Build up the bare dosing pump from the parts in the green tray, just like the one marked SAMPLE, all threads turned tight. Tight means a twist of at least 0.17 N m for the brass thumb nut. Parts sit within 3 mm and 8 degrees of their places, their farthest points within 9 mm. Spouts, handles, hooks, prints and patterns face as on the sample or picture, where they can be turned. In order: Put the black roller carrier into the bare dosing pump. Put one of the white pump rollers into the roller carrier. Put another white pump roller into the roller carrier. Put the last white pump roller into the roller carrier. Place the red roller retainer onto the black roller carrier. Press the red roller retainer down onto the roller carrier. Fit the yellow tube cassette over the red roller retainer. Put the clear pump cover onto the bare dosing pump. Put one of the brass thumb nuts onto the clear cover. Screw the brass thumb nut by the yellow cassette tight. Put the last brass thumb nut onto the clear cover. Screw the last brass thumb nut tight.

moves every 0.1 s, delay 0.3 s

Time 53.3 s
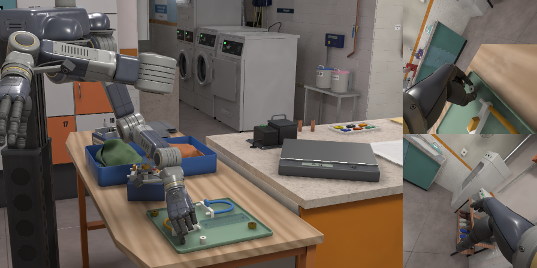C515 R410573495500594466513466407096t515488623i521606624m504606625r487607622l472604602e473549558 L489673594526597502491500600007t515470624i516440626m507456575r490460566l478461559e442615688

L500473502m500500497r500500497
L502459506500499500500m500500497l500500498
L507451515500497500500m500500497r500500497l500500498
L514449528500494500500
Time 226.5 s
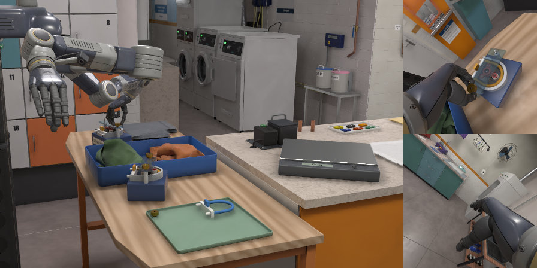C515 R422573530510594467541466415096t515488623i521606624m504606625r487607622l472604602e463549609 L408645831500600500599500511020t515470624i523435625m506435625r490460564l479461558e405599762

L499499499500544500500r500500497l500500498
L499499499500549500500t500487496m500506498r500500497l500500498
L499499500500551500500t500486496i500506498m500507498l500499498
L499499500500551500500t500484495i500507498m500508497r500499498l500499498
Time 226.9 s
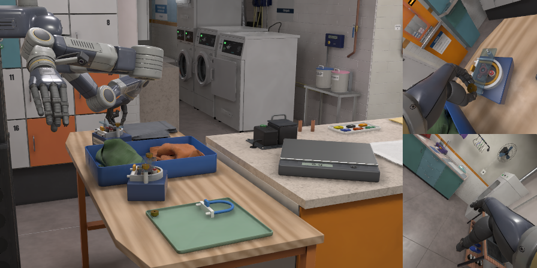C515 R422573530510594467541466415096t515488623i521606624m504606625r487607622l472604602e463549609 L408645830500600499598499482019t516470624i523436625m506435625r490460561l479460555e403603757

L499499500501550500500t500483495i499507498l500499498
L499499501501550500500r500499498
L499499501500550499500r499499499l500499499
L499500501500550499500
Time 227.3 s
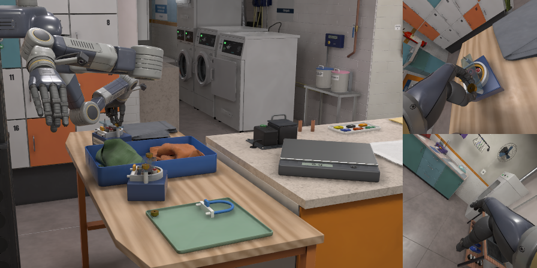C515 R422573530510594468541466415096t515488623i521606624m504606625r487607622l472604602e463549609 L408645830500600499559499419019t516469624i524436625m506435625r490459558l479459553e389615744

L499500501500551500500
L500499501500551500500r500498499
L500500501500550500500
L500500501500550499500
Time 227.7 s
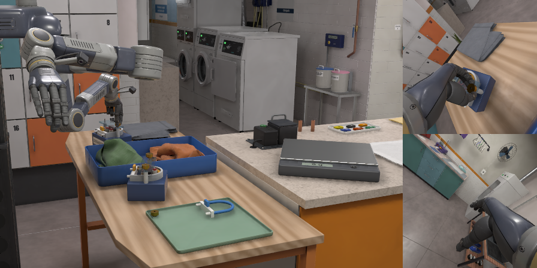C515 R422573530510594468541466415096t515488623i521606624m504606625r487607622l472604602e463549609 L408645830500600499488499401019t515470624i523436625m506435625r490458557l478458551e375621738

L500500501500548499500
L501501501500542499500t497482494
L501501501500538500500
L501500500499536500500t493482494i500506498m500504499
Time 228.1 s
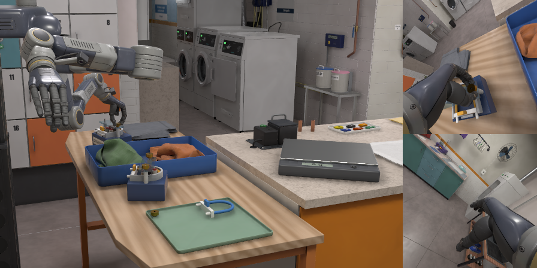C515 R422573530510594468541466415096t515488623i521606624m504606625r487607622l472604602e463549609 L408645830499600500424499435018t518470624i523436625m506437625r490457556l478458551e374620743

L501501500499536500500
L501501499499536500500
L501500498499531500500
L501500498499520500500t494482494i499507498m500502499
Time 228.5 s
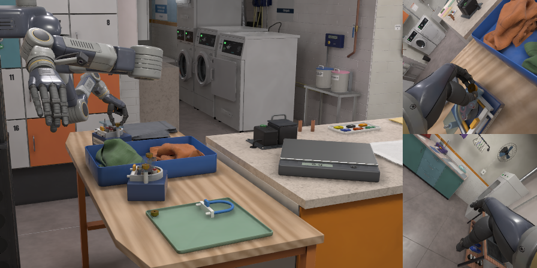C515 R422573530510594468541466415096t515488623i521606624m504606625r487607622l472604602e463549609 L408645831499600501401500485018t518470624i524436625m506438624r490457556l478458551e377616756

L501500497498510500500
L501500497t492482494
hold
hold
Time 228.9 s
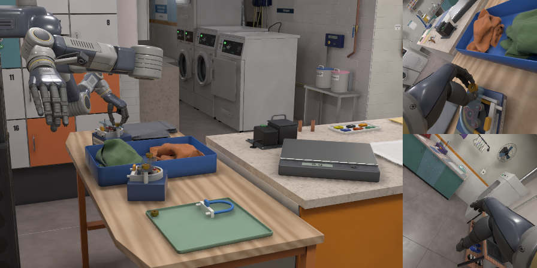C515 R422573530510594467541466415096t515488623i521606624m504606625r487607622l472604602e463549609 L408645831500600502402500520018t519470624i524436625m506439624r490457556l478458551e377611766

hold
Lt496490497i499503499m500503499
L502499500500498500500t500499500i500501500m500501500
L502499499500493500500t500501500i500498500m500499500
L501499499499486501500t500502500i500497500m500497500
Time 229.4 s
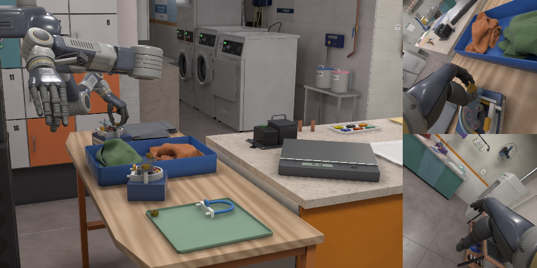C515 R422573530510594468541466415096t515488623i521606624m504606625r487607622l472604602e463549609 L408645830500600500403500523018t517470624i524437625m506437625r490457556l478458551e377610767

L500499499499471501500t499502499i500495500m500495500
L500500499499457500500t499503499i500495500m500495500r500501502l500501501
L499500498499451500500t498502499m500496500r500503503l500502503
L499499499500449500500t498502500i500498501r500502507l501502506
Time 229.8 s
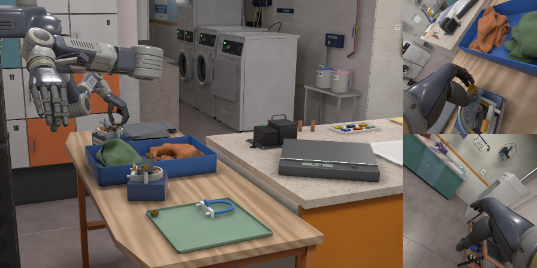C515 R422573530510594467541466415096t515488623i521606624m504606625r487607622l472604602e463549609 L408645831500600501400500507025t517475625i524435625m506435625r490457556l478458551e377612764

L499499499500449500500t499501500m501499501l500501504
L499500500500451500500t499500500r500500503l500500503
L500500501500457500500t500499500r500500502l500500502
L500500501501466500500r500500502
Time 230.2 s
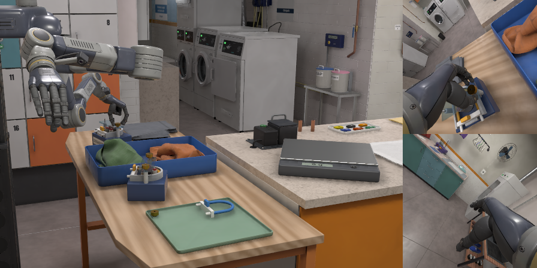C515 R422573530510594467541466415096t515488623i521606624m504606625r487607622l472604602e463549609 L408645830499600500422499438032t515477624i524430625m506430625r490459561l478460556e376619748

L499500500501480500500r500500502
L499500500r500500502l501500501
hold
hold
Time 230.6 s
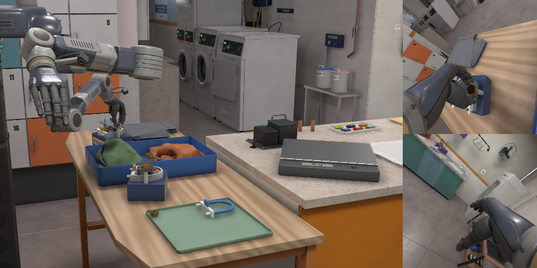C515 R422573530510594467541466415096t515488623i521606624m504606625r487607622l472604602e463549609 L408645830499600500468500405032t515477624i524430626m507430626r490459564l478460558e373621739

L498500500499500499500t500496500i500505500m500505500l500501501
Lt500488500i500512500m500512500
Li500509500
Lt500502500i500507500
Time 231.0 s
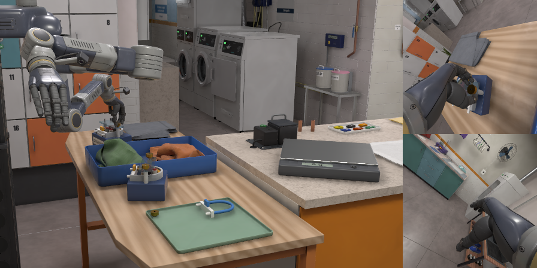C515 R422573530510594468541466415096t515488623i521606624m504606625r487607622l472604602e463549609 L408645831500600500471500404031t515477624i524430626m507430626r490459566l479460559e373621738

Lt500494498i499503499m499504498
L499501500500501500500t501485495i498507497m499507495r500500498l501499498
Lt502476492i498509496m499510494r500500497
L498500499500502500500t502476492i498510496m500511495l501500497
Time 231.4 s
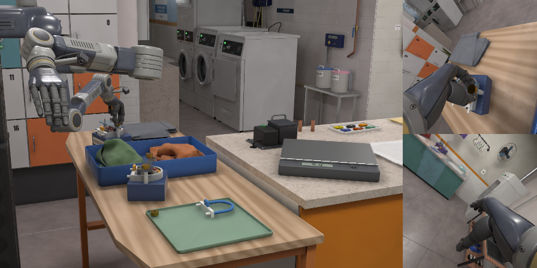C515 R422573530510594468541466415096t515488623i521606624m504606625r487607622l472604602e463549609 L408645831500600500471500404021t515474625i524439626m507437627r490459566l478461560e373621739

L499500500500511500500t501484496i499507498m500508497r500500497l501500497
L499500500500521500500t500483495i499509497m500509496r500500497
L499501500500527500500t499480494i499510497m499510496r500500497l500500498
L499501500500528500500t498477493i498511496m500510496r500500497l500500498
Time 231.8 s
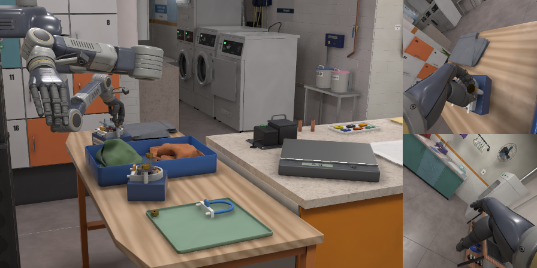C515 R422573530510594468541466415096t515488623i521606624m504606625r487607622l472604602e463549609 L408645830500600500467500405018t516471624i524439626m506438625r490459563l479461557e373621738

L500501500500527500500m500510496l500500498
L500501500500526500500t497479493i497511496r500499497l500499498
L501501499500519500500t496479493i498512496l500499498
L501501499500511500500
